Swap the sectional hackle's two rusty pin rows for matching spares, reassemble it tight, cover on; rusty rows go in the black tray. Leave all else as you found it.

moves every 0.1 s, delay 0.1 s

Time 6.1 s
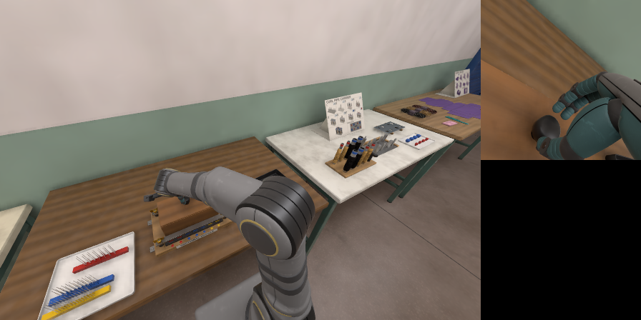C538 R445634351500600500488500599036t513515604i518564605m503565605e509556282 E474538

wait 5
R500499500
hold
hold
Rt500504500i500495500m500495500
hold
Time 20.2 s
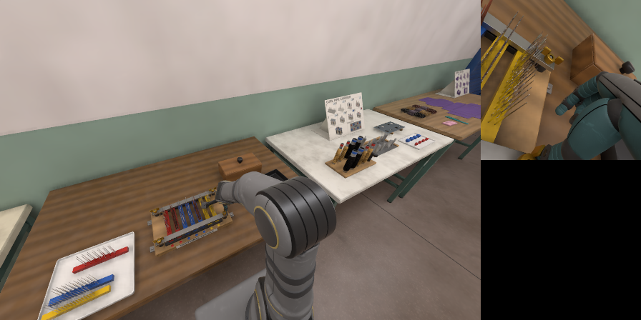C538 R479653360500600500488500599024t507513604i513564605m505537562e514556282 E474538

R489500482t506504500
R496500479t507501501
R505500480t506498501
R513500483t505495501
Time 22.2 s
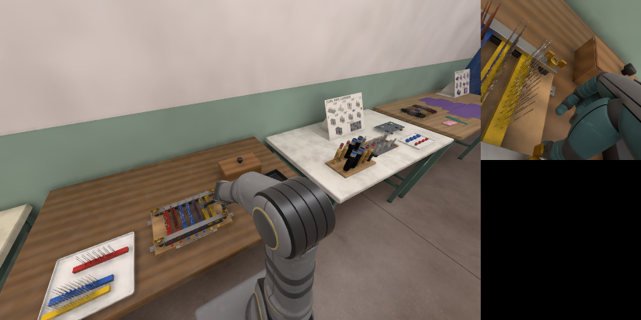C538 R479652359500600500488500599020t509518604i513564605m505537562e515556281 E474538

Rt506499500
Rt505499500
Rt504498500
Rt504498500
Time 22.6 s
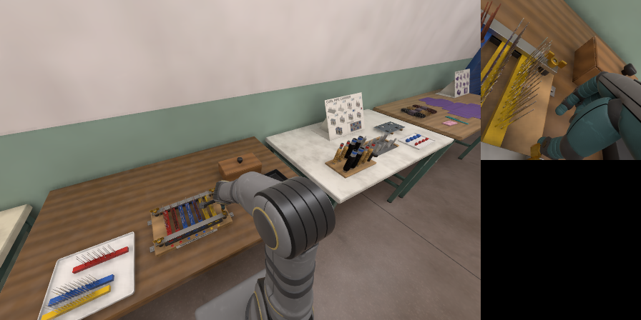C538 R479652359500600500488500599020t513518604i513564605m505537562e515556281 E474538

Rt503497500
hold
Rt503497500
Rt502497500
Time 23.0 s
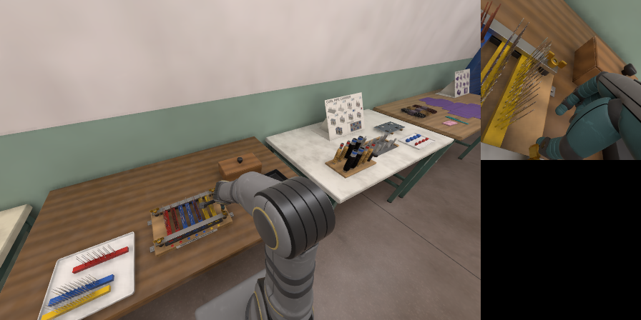C538 R479652359500600500488500599021t514517604i513564605m505537562e515556281 E474538

hold
Rt501496501
R499499500
R499489505
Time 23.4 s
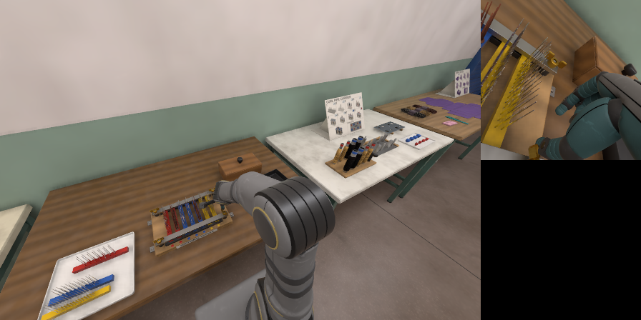C538 R479652359500600500488500599022t514516604i513564605m505537562e515556281 E474538

R499478512
R492477528t500498500
R483486544t498501499e499508535
R476496552
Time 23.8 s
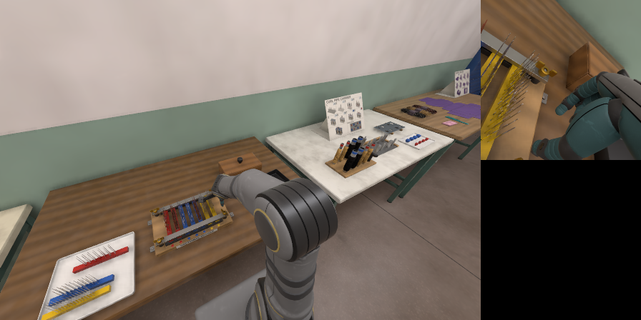C538 R477646365500600500488500599025t515513605i513564605m505537562e514556285 E474538

R475500551
R480504540t499501500
R485510529
R492516517
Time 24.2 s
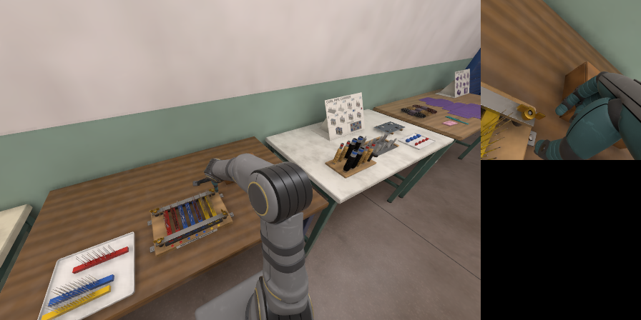C538 R469647381500600499488501599023t513515604i513564605m505537562e513562300 E474538

R496519508
R501515506
R504509507
R505503511
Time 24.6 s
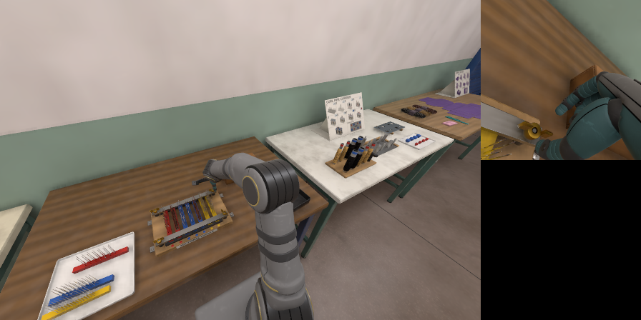C538 R468652384500600500488500599023t513515604i513564605m505537562e511564304 E474538

R502500512
R498499512
R495500512
R492500511
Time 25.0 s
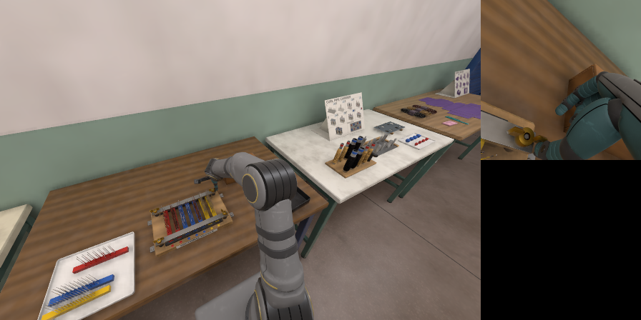C538 R468653388500600500488500599026t512512605i513564605m505537562e511566307 E474538

R489500510t501504500
R485499506t502505500
R482499502
R482500494t503505500
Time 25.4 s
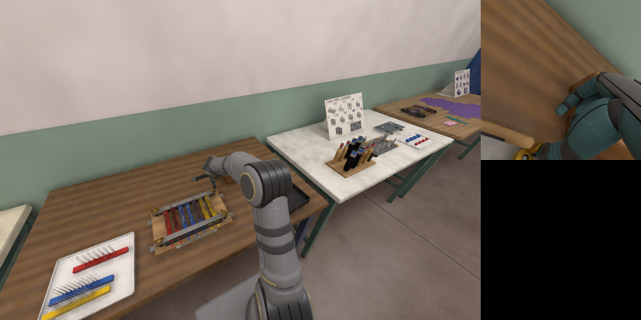C538 R465653391500600500488500599024t511513605i513564605m505537562e509568309 E474538

R483500488t504504500
R490500481
R497500479t504500500
R506500480t503497500
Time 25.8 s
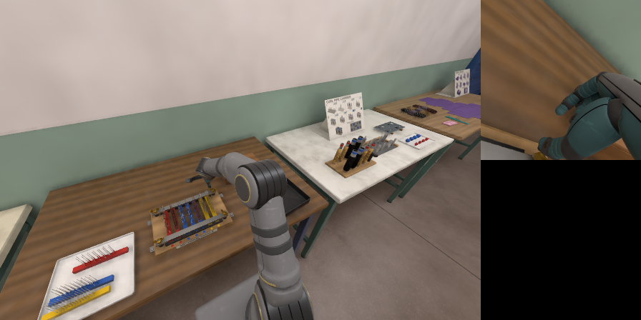C539 R460653387500600500488500599017t512520604i513564605m505537562e507567306 E474538

R514500483t502495500
R519500490t501494500
R522500497t499493500
R520499506
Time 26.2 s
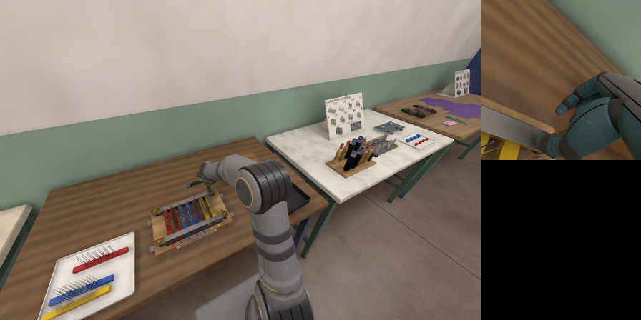C538 R464653382500600500488500599020t517517604i513564605m505537562e509564302 E474538

R518500513t496495500
R511499518t495497501
R505500521t495500501e505509515
R495499521t495503500
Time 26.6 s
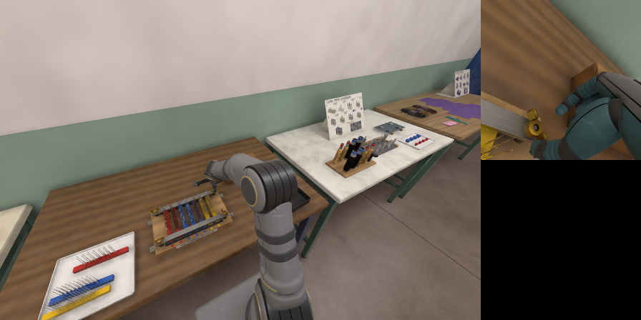C538 R469653386500600500488500599028t515509605i513564605m505537562e511565305 E474538

R489500519t496505500
R483499512t498507500
R479500504t500507500
R480499495t502507499
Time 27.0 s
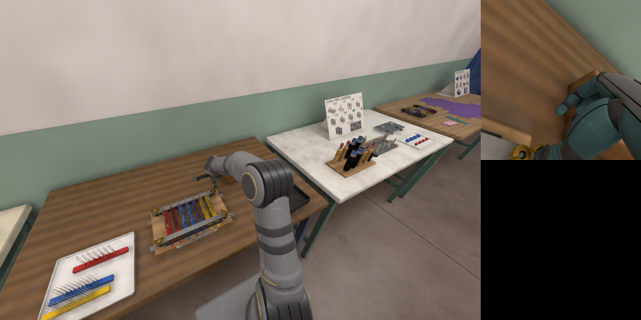C538 R465653391500600499488501599026t509511605i513564605m505537562e510568309 E474538

R482499489t504506499
R488500483t505505500
R495500479t506502500
R503500479t506499501
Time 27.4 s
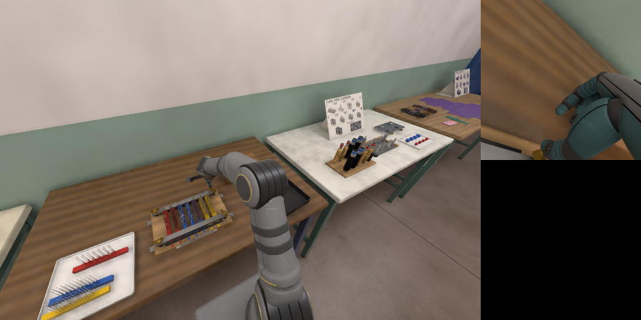C539 R460652388500600500488500599017t509520604i513564605m505537562e507567307 E474538

R511500481t505496501
R517501487t503493501
R521500495t501492501
R521500504t499492501
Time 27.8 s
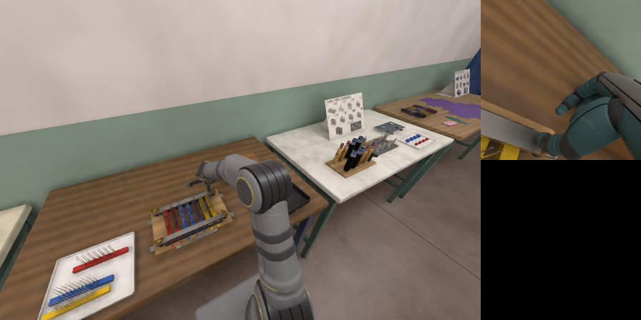C538 R463652382500600500488500599018t517519604i513564605m505537562e509564302 E474538

R519500511t497494500
R514500517t495496500
R507500521t494498500
R498499521t494501500
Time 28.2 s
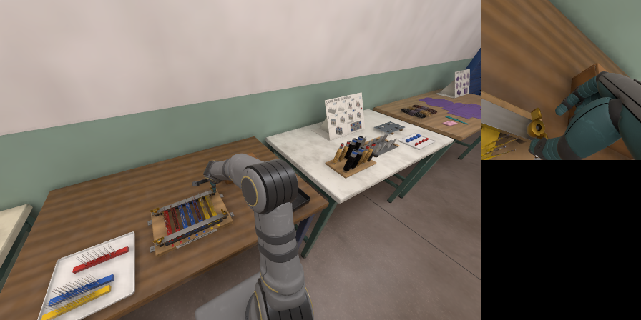C538 R469652385500600500488500599027t516510605i513564605m505537562e511565304 E474538

R491499519t495504499
R485499512t497506499
R482499505t499507499
R485499500t501507500
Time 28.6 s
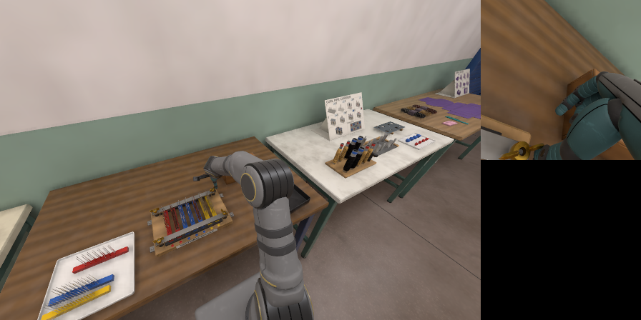C538 R466652391500600500488500599027t509510604i513564605m505537562e509568308 E474538

Rt503507500
Rt504505500
Rt505504500
Rt506502500
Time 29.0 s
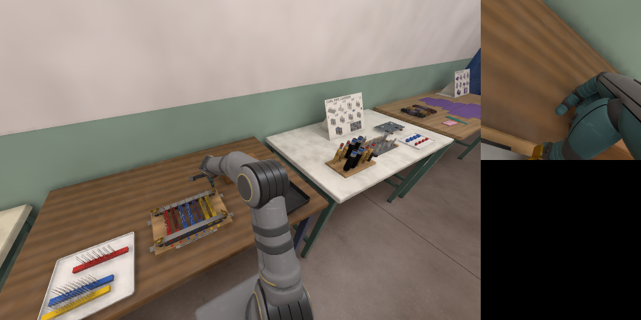C538 R463652391500600500488500599021t508516604i513564605m505537562e508568308 E474538

hold
Rt506500501
hold
Rt505499501
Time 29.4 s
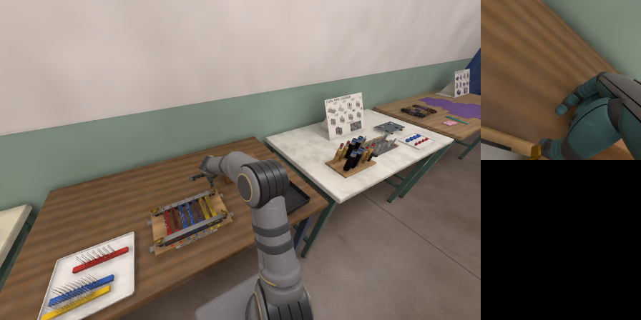C538 R463652391500600500488500599020t512517604i513564605m505537562e508568308 E474538

hold
Rt504499500
Rt503499500
Rt503498500
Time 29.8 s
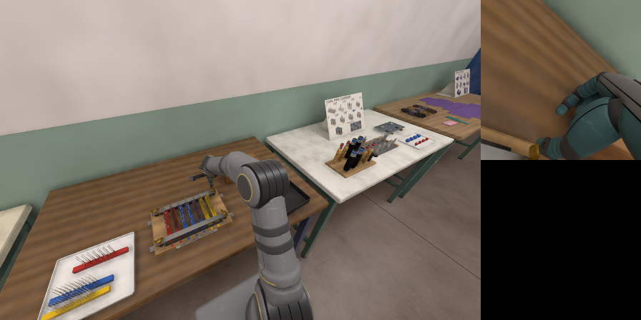C538 R463652391500600500488500599021t514517605i513564605m505537562e508568308 E474538

hold
R500493499
R501479498t502498500
R500465494
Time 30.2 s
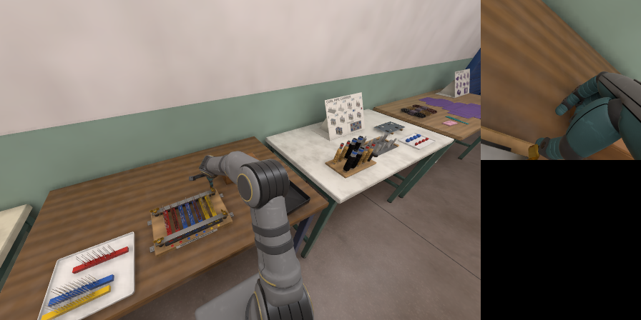C539 R463651391500600500488500599021t514516605i513564605m505537562e509567307 E474538

R496458486t501497500
R490462478500498500500t498499500
R485474471500494500500
R480487464500490500500t498501500
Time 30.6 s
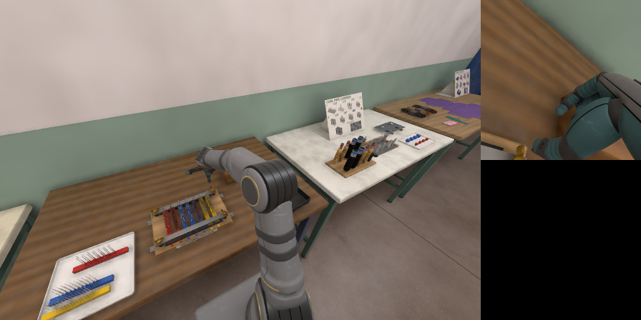C538 R461638386500600500487500599023t515514605i513564605m505537562e511562300 E474538

R475496455500485500500
R471499448500483500500
R469499444499481500500
R468500443499481500500
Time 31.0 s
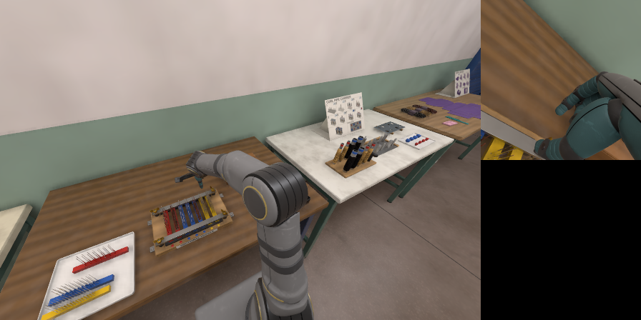C538 R452636370500600501470499595023t513515605i513564605m505537562e512558291 E474538

R468500443499480500500
R468500443500480500500
R468500443500480500500
R469500444499481500500
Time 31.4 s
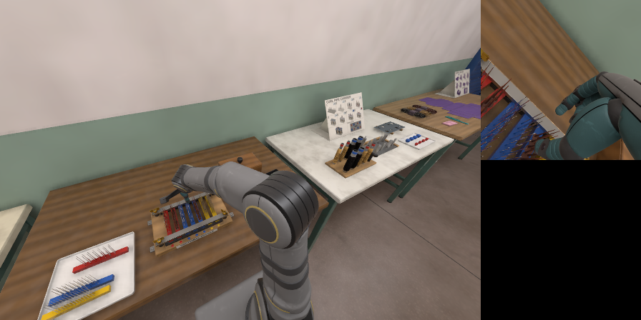C538 R441636350500600501449499586023t513515605i513564605m505537562e512556282 E474538

R470500446499482500500
R472501452499484500500
R476505459500486500500
R479512468499490500500
